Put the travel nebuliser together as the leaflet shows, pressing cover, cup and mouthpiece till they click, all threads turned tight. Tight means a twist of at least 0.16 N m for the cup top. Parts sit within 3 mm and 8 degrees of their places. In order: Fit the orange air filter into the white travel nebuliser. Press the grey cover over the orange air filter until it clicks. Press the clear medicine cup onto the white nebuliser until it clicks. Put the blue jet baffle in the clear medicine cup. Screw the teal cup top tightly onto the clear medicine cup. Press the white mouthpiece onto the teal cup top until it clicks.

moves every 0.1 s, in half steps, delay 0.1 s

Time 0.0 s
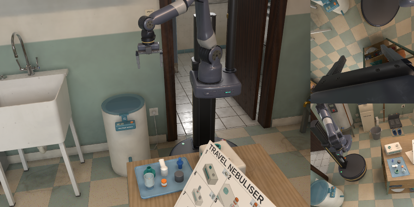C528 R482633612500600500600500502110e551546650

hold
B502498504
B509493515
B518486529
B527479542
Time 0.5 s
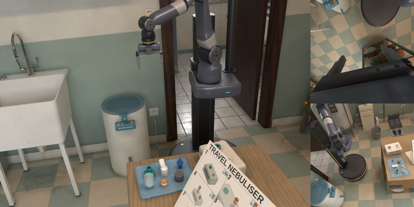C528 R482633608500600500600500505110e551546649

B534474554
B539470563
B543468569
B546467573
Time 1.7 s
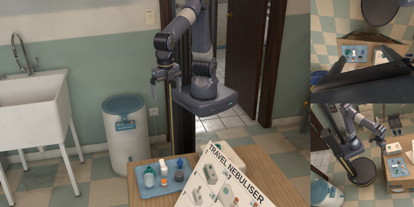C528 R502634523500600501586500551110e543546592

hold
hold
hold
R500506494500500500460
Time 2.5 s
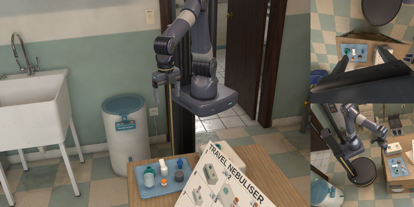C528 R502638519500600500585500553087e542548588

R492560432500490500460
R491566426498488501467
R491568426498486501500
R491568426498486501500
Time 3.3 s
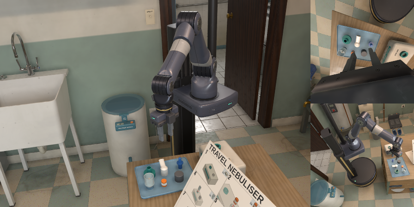C528 R498666488500600501573499568040e530566556

R492568428498488501500
R492564428498488501500
R492562432498488501500
R494560448498490501500
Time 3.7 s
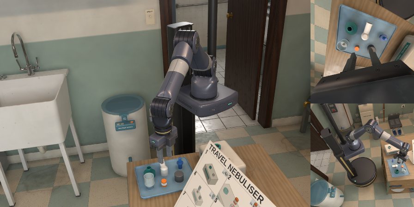C528 R495681472500600501566500575040e526582542

R495552467498494501500
R498536486
R500522496500498500500
R501510502
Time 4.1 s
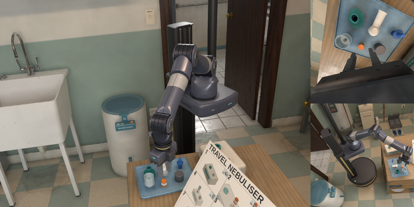C528 R494691465500600500563500577040e524594535

hold
hold
hold
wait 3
R502496504
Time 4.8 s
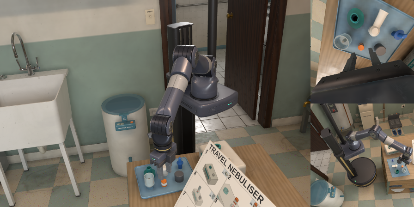C528 R494692465500600501563500578040e524595534

hold
hold
hold
R499502503
R494508502
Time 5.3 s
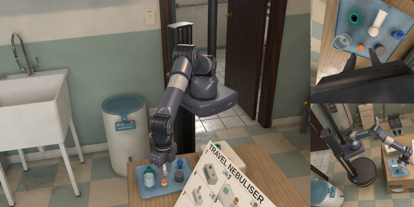C528 R494692466500600501563500578040e524595535

R493520503497500499500
R493530505
R497534503
R501534502
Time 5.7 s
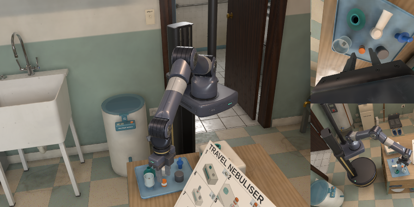C528 R493697466500600500563500578040e523597534

R501524502
R501514502
hold
R501500502
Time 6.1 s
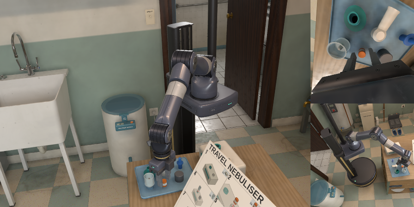C528 R493702466500600500563500578040e522600533

hold
hold
R501498502500500500478
hold
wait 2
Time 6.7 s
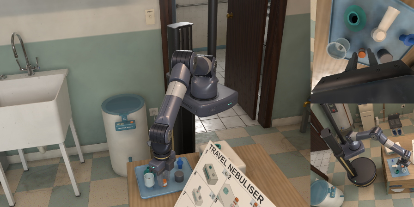C528 R493702466500600500563500578027e522600533

hold
hold
R501494502500500500496
R501486502
R501474502
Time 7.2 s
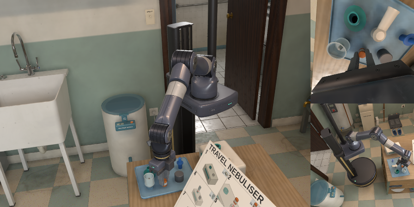C528 R493701466500600500563500578021e522600533

R503462501500498500500
R515454509500494500500
R535448522500490500500
R556448535500486500500
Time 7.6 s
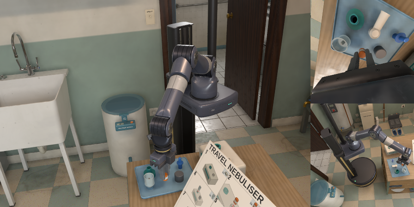C528 R495693467500600500561500580021e523595535

R573454546500482500500
R583462548502480499500
R588464546502478499500
R594466539500476500500
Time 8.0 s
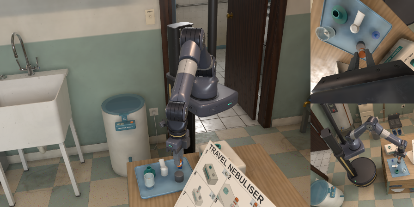C528 R511684476500600500549500587021e532580542

R596468529500476500500
R597468516502478499500
R599468505502478499500
R602470495500478500500
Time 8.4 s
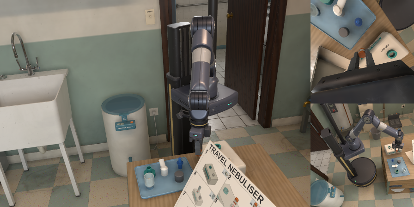C528 R533677481500600500533500594021e543570548

R599472487499480498500
R589480485499482498500
R573492487499486498500
R551504492500490500500
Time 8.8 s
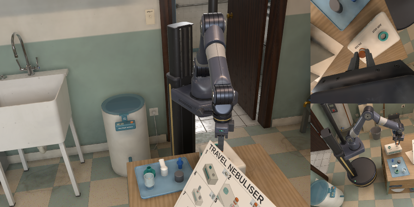C528 R553672478500600500519500598021e553568549

R524514496
R506514500
hold
hold
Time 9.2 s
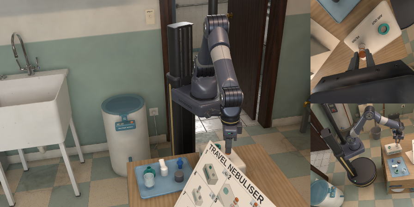C528 R558675477500600500516500599021e557569547

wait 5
R498500501
hold
hold
hold
R501502502
R500506500
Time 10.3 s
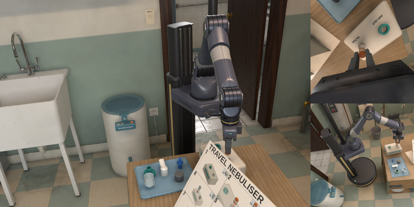C528 R557675477500600500516500599021e557570547

R498508501
R498510501
R499510503
R499510503
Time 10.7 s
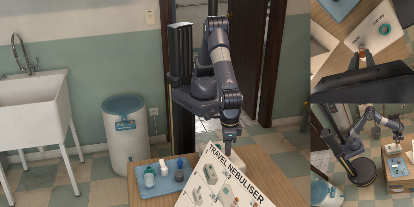C528 R557677477500600500516500599021e557570546

R498510501
R498510501
R498510501
R498510501
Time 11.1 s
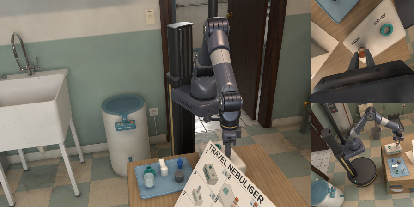C528 R557679477500600500516500599021e556571545

R500510500
R501510502
R499510503
R499510503
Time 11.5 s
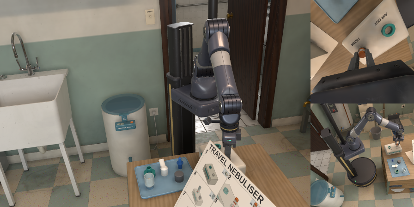C528 R557682476500600500516500599021e556573544

R499510503
R499514503
R498514501
R498510501
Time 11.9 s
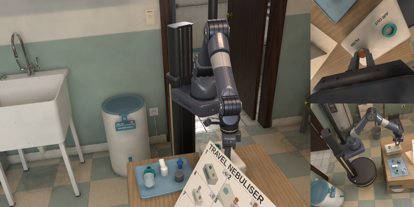C528 R557684476500600500516500599021e556573543

R498510501
R498512501
R498512501
R498512501
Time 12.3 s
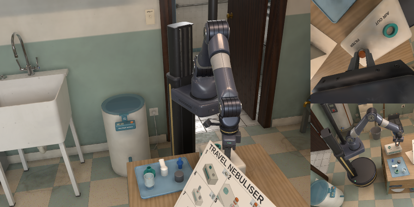C528 R557685476500600500516500599021e556574543

R500500500
hold
hold
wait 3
R498500501500500500535
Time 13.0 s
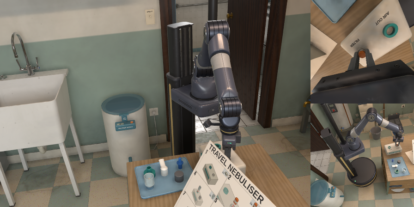C528 R557685476500600500516500599021e556574543

R499500503
hold
hold
hold
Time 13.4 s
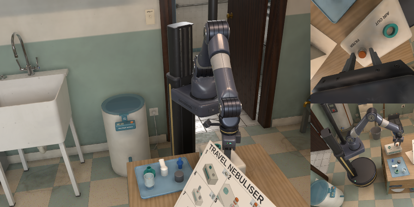C528 R557685477500600500516500599048e556574543

hold
hold
R500492500
R498482501
R492472501
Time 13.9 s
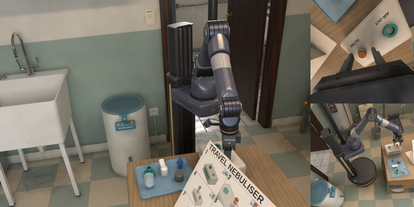C528 R557684476500600500516500599056e556574543

R483466501500502500500
R456476499500504500500
R429492497500506500500
R411506493499508498500
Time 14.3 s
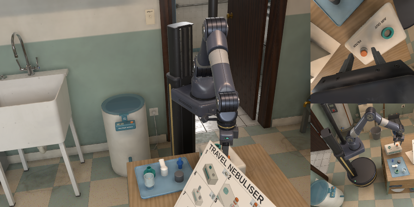C528 R553679476500600500517500599056e554572545

R404516494500510500500
R400522494500510500500
R402526493500510500500
R405528496500510500500
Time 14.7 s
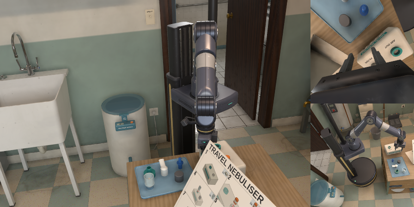C528 R532682475501600500524500597056e544575543

R412530495499510503500
R424532494499508503500
R440532497500506500500
R465526499
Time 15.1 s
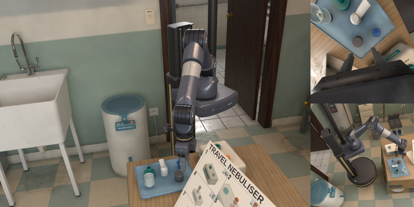C528 R513689474500600500531500595056e534582539

R486522502
hold
R501502502
hold
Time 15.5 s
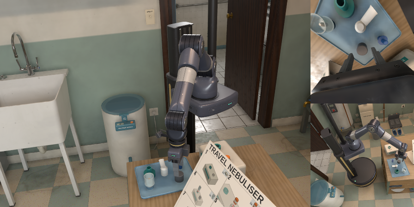C528 R508693473501600500532499595056e531585538

hold
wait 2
R503504501
R502510499
R502518499499502503500
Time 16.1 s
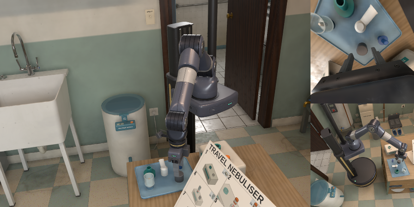C528 R509694473501600500532500595056e531586538

R501526502
R501530502
R501528502
R501520502
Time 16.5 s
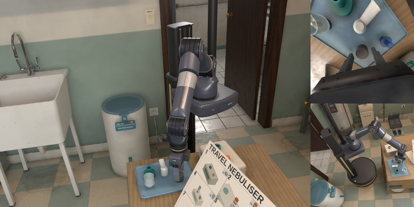C528 R509700473500600500533500594056e531588536

R500512500
R500504500
hold
hold
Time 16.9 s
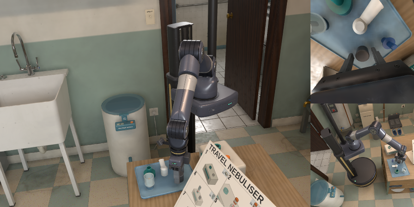C528 R509703473499600500533500594056e530590535

R501498502500500500460
R501498502500500500460
R501498502500500500460
R501498502500500500464
hold
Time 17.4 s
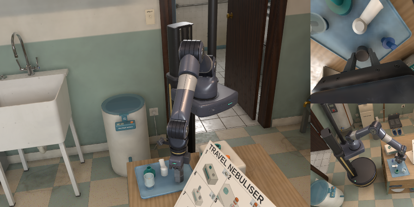C528 R509703473500600500533500594037e530590535

hold
R501494502
R501486502
R501472502
R503460503500498500500
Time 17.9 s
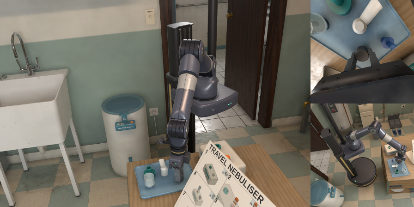C528 R509701473500600500533500594037e530590535

R519450503500494500500
R545444505502490499500
R570442508502486499500
R588444509500482500500
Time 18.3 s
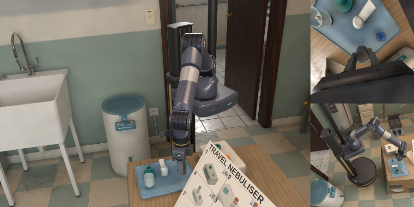C528 R513692473500600500529500596037e534583538

R597448510500478500500
R600454511500478500500
R600458511499478498500
R600460511499480498500
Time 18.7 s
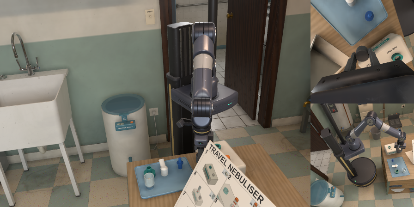C528 R534680475499600500514500599037e545574543

R593466509502482499500
R581478508502486499500
R556494505500490500500
R528508504
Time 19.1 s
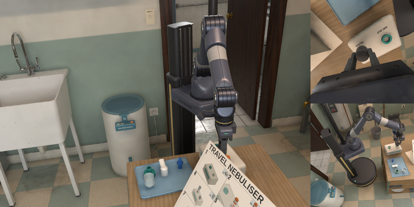C528 R554674476499600501500499600037e555570547

R510512503
R501508502499500498500
hold
hold
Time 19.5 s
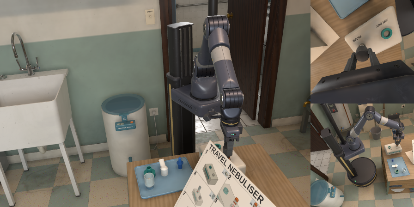C528 R558676477500600500498500600037e557570546

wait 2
R501500502
R501506502
R500510500
R498510501
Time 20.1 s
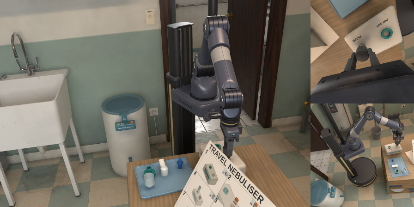C528 R558676477500600500498500600037e557570546

R499508503
R501510502
R500510500
R500510500
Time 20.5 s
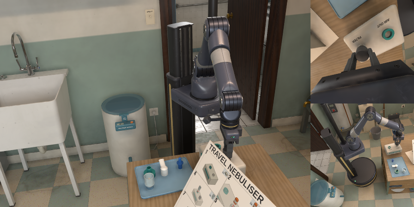C528 R558679477500600500498500600037e557571545

R499508503
R499510503
R499510503
R501510502
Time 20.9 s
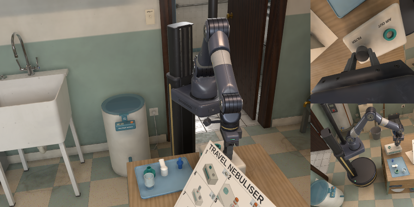C528 R558681477500600500498500600037e557572544

R500508500
R500510500
R499510503
R499510503
